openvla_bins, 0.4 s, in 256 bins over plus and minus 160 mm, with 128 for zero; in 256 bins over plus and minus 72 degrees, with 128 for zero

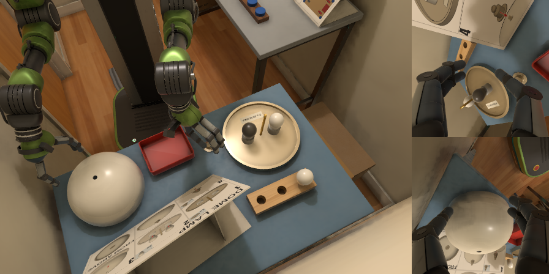R -415 82 868, 27 52 81, 33 -84 43, 99, tips 0 -59 146, 12 58 147, -12 58 147. L 11 22 810, 55 71 43, -57 -6 82, 52, tips 0 35 145, 12 -34 146, -12 -34 146. Base. Camera 868, -5 -46 -89

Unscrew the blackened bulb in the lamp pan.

128 128 128 128 128 128 200 128 128 128 128 128 128 128 128 128 182 88 156 139 159 189 107 128 128 128 128 128 128 128 128 128 128 128 128
